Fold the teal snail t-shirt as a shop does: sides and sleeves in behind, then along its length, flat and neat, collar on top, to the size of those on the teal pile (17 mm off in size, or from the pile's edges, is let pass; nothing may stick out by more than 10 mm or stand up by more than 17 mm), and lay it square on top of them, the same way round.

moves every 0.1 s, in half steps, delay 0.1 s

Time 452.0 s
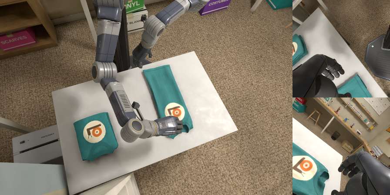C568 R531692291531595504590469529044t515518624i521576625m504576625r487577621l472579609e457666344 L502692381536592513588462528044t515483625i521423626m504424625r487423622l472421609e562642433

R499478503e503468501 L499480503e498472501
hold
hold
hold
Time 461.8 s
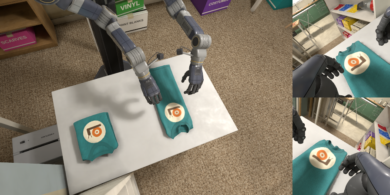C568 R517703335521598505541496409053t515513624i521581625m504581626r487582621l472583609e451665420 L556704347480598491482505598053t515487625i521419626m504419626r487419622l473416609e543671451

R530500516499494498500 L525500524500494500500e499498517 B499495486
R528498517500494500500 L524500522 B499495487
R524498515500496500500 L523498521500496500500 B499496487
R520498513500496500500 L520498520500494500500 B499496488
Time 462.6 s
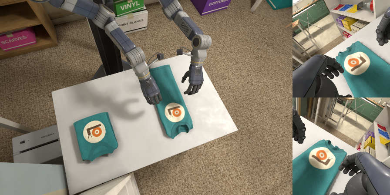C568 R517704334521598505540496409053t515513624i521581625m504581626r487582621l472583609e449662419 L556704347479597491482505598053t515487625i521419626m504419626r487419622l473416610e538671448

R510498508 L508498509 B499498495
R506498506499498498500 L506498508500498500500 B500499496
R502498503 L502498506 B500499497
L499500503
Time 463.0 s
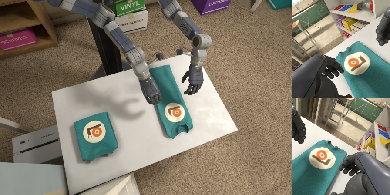C568 R517703335522597504541495409053t515513624i521581625m504581626r487582621l472583609e449662419 L556704347480597491483506598053t515487625i521419626m504419626r487419622l473416609e536672448

hold
R498498501
hold
hold
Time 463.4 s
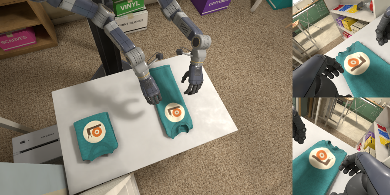C568 R517703335522597504541495409053t515513624i521581625m504581626r487582621l472583609e448662419 L556704347480597491483506598053t515487625i521419626m504419626r487419622l473416609e536672448

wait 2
R493502504
R488510510500502500500
R481516515e473522506
R473520518499504498500e457532504
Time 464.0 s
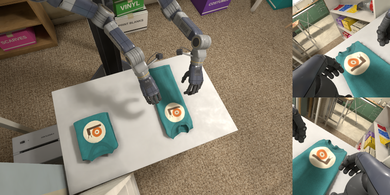C568 R516705335522597504540495409053t515513624i521581625m504581626r487582621l472583609e447662420 L556704347480597491483506598053t515487625i521419626m504419626r487419622l473416609e536672448

R466524520498504497500e447536506
R461522521498504497500e437538506
R458520520498504494500e428542500
R457514519497504492500e419542494
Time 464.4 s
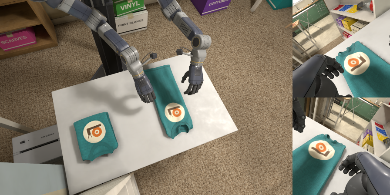C568 R509710339524597502537493408053t515513624i521581625m504581626r487582621l472583609e435670421 L556704347480597491483506598053t515487625i521419626m504419626r487419622l473416609e536672448

R458506516494502492500e414538483
R463496513493500490500e410534473
R468486509492498488500e412528462
R475476509494496487500e417522454
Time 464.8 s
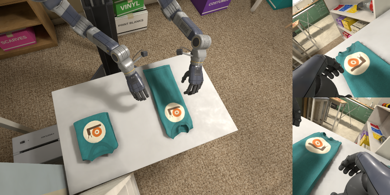C568 R501711342530595498535487407053t515513624i521581625m504581626r487582621l472583609e416679417 L556704347480597491483506598053t515487625i521419626m504419626r487419622l473416610e536672448

R482468512495494484500
R490462514495490484500
R494458513496490486500
R498460516498490487500
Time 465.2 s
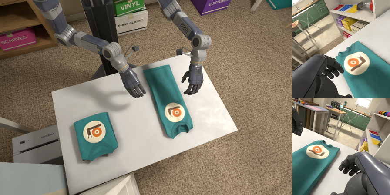C568 R498704344541591495538478410053t515513624i521581625m504581626r487582621l472583609e398683405 L556704347480597491483506598053t515487625i521419626m504419626r487419622l473416609e536672448

R500462519498490487500e458494444
R502464518498490489500e465492447
R503472515499492491500e478494459
R502480513500494493500e487496473
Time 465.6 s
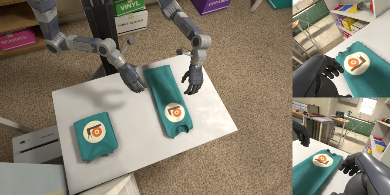C568 R498695348550587497542473413053t515513624i521581625m504581626r487582621l472583609e389682393 L556704347480597491483506598053t515487625i521419626m504419626r487419622l473416609e536672448

R500488507e492496484
Re498498494
R497500502
hold
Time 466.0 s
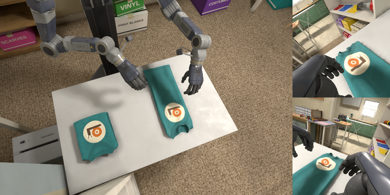C568 R499693350552585498544471415053t515513624i521581625m504581626r487582621l472583609e387681389 L556704347480597491483506598053t515487625i521419626m504419626r487419622l473416609e536672448

hold
hold
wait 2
R496500501
hold
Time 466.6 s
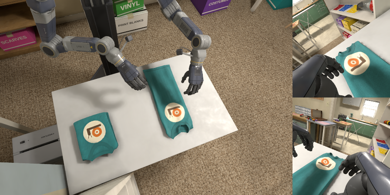C568 R499693350552585498543472415053t515513624i521581625m504581626r487582621l472583609e386681388 L556704347480597491483506598053t515487625i521419626m504419626r487419622l473416609e536672448

hold
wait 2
R497504499
R495510496499500503500
R494516492500500507500e502498489
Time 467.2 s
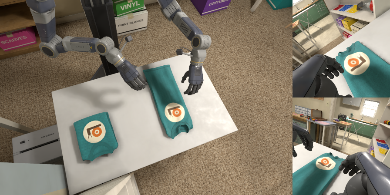C568 R499693349552585498543472415053t515513624i521581625m504581626r487582621l472583609e386681388 L556704347480597491483506598053t515487625i521419626m504419626r487419622l473416609e536672448

R496524486499500510500e505498482
R494528480498502511500e506498479
R495530477499502513500e509496477
R497530473499502513500e514496474
